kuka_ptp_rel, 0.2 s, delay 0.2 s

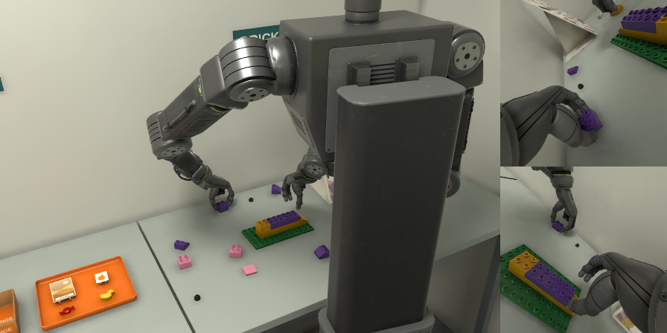R joints 2 12 -55 104 -17 -68 48, 357 25 86, -1 2 -100, 98 22 0, 40, tips 13 12 104, 20 65 105, 6 65 105, -8 34 48, -19 35 43. L joints 46 34 -86 50 124 -35 -87, 510 210 18, 0 0 -100, -37 93 0, 33, tips 13 -16 104, 19 -63 106, 5 -61 105, -8 -34 55, -18 -33 50. Torso joints 912. Base. Camera -761 405 817, 86 -20 -46, -24 -97 -3

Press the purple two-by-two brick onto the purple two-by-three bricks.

R: PTP_REL {A1 -0.70, A2 8.17, A3 3.98, A4 2.83, A5 7.79, A6 4.63, A7 -2.64}
R: GRIP(55.4)
R: SET_ring({ring_x 0.0, ring_y 0.7, ring_z 2.2})
L: PTP_REL {A1 -0.06, A2 0.04, A3 0.08, A4 -0.02, A5 0.06, A6 -0.04, A7 -0.13}
L: GRIP(14.1)
L: SET_thumb({thumb_x 0.0, thumb_y 4.0, thumb_z 0.1})
L: SET_index({index_x 0.0, index_y 4.0, index_z 0.0})
L: SET_middle({middle_x 0.0, middle_y -3.8, middle_z 0.2})
